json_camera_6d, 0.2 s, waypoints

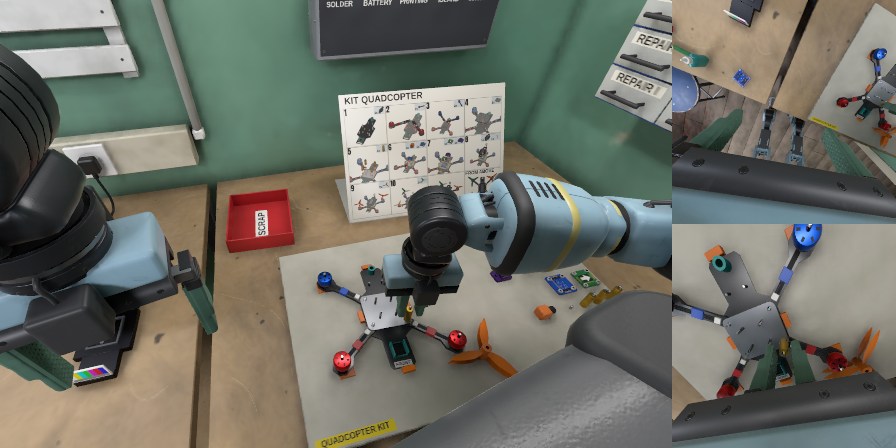R 130 148 560, 0 73 68, 100 -4 5, 21. L -176 107 285, 0 73 68, 91 -29 31, 110. Base. Head -25 43. Camera 1370, 0 -73 -68
{"right": {"position": [0.130, 0.148, 0.560], "rotation": [-0.063, -0.682, 0.728, 0.998, -0.042, 0.046], "gripper": 0.021}, "left": {"position": [-0.176, 0.107, 0.285], "rotation": [-0.423, -0.621, 0.660, 0.906, -0.289, 0.308], "gripper": 0.110}, "base": [0.000, 0.000, 0.000], "head": [-0.435, 0.752]}

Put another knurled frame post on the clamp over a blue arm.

{"right": {"position": [0.130, 0.136, 0.549], "rotation": [-0.064, -0.682, 0.728, 0.998, -0.043, 0.047], "gripper": 0.021}, "left": {"position": [-0.176, 0.107, 0.285], "rotation": [-0.423, -0.621, 0.660, 0.906, -0.289, 0.308], "gripper": 0.110}, "base": [0.000, 0.000, 0.000], "head": [-0.434, 0.753]}
